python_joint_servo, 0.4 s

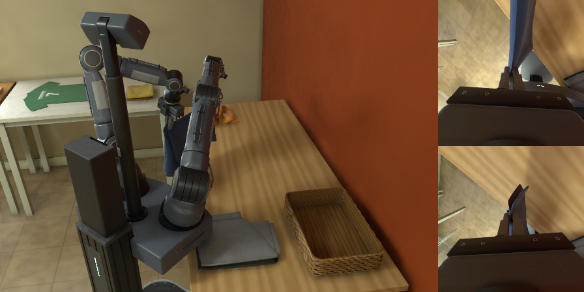R joints -37 67 -6 31 1 84 36, 569 165 299, 1 26 -97, -3 -97 -26, 7. L joints -13 9 18 115 -33 79 42, 336 173 299, 1 26 -97, -3 -97 -26, 7. Torso joints 539. Base. Camera -746 -989 1111, 67 55 -50, 62 -78 -3
right.servo_j([-0.650, 1.169, -0.110, 0.548, 0.020, 1.469, 0.636])
right.gripper.move(0.007)
left.servo_j([-0.232, 0.158, 0.309, 2.001, -0.582, 1.373, 0.741])
left.gripper.move(0.007)
torso.move(0.539)
base.move(0.000, 0.000, 0.000)

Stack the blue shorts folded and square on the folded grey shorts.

right.servo_j([-0.650, 1.169, -0.110, 0.548, 0.020, 1.468, 0.634])
right.gripper.move(0.005)
left.servo_j([-0.233, 0.158, 0.310, 2.000, -0.581, 1.375, 0.742])
